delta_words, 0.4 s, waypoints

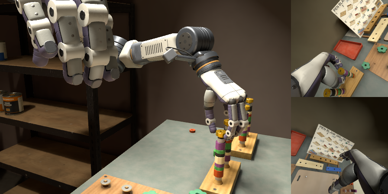R -74 32 258, 0 100 0, 69 0 -72, 96, tips 15 -12 123, 21 106 124, 4 106 125, -13 107 122, -28 104 102. L 172 234 587, 0 100 0, -62 0 79, 29, tips 15 -25 124, 23 -69 125, 6 -69 125, -10 -40 64, -22 -40 57. Camera 387, 0 25 97, 100 0 0

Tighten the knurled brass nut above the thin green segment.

R down 1 tipaway 0 L near 2 ccw 51 close 1t500501500i501500500m500501500r500500501l501501502
